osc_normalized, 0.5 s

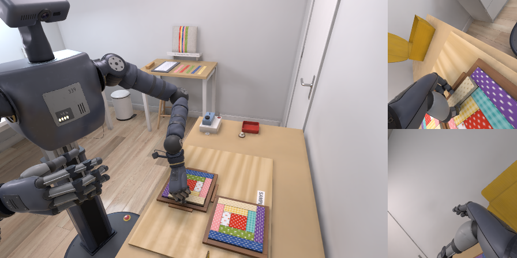R 495 -166 482, 10 99 5, 96 -11 26, 96, tips 15 -12 123, 21 106 124, 4 106 125, -13 107 122, -28 104 102. L 461 165 40, 33 29 -90, -30 94 19, 15, tips 15 -25 124, 15 -66 125, 7 -45 63, -11 -43 56, -22 -42 51. Base. Camera 860 -313 751, -50 69 -53, 82 57 -3

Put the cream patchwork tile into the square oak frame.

[0.000, 0.000, 0.000, 0.000, 0.000, 0.000, -1.00, 0.000, 0.000, 0.000, 0.000, 0.000, 0.000, 0.000, 0.000, 0.000, 0.000, 0.000, 0.000, 0.000, 0.000, 0.000, 0.001, -0.001, 0.082, 0.000, 0.000, 0.000, 0.46, -0.001, 0.083, 0.007, -0.001, -0.094, 0.007, 0.000, 0.007, 0.019, 0.001, 0.008, 0.014, -0.002, 0.006, 0.007, 0.000, 0.000, 0.000]
